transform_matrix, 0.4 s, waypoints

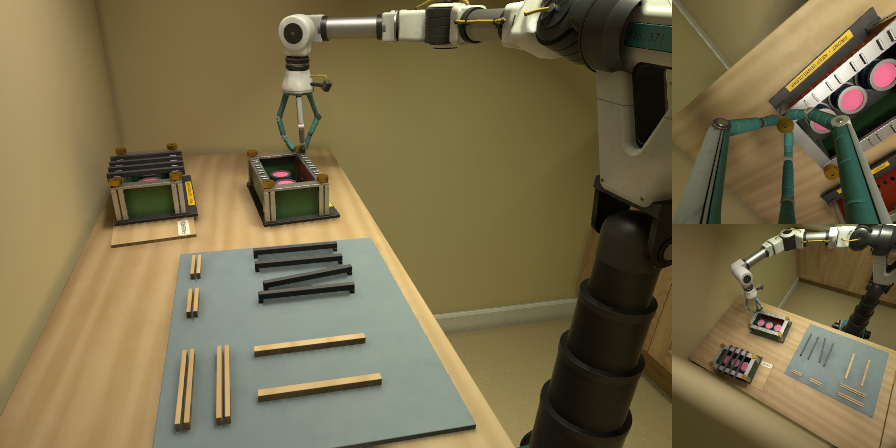R 403 -723 104, 0 0 -100, 94 33 0, 20, tips 0 -15 199, 18 0 199, -9 14 199. Base. Camera 683 558 521, -26 -86 -44, -96 28 1
matrix: -0.332 0.943 0.002 0.403 0.943 0.332 -0.003 -0.723 -0.003 0.001 -1.000 0.104; gripper: 0.020; thumb: 0.000 -0.015 0.199; index: 0.018 0.000 0.199; middle: -0.009 0.014 0.199
base: 0.000 0.000 0.000

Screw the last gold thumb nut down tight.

matrix: -0.292 0.956 0.002 0.403 0.956 0.292 0.000 -0.723 -0.001 0.002 -1.000 0.103; gripper: 0.005; thumb: 0.000 0.001 0.193; index: -0.013 0.007 0.190; middle: 0.001 -0.016 0.190
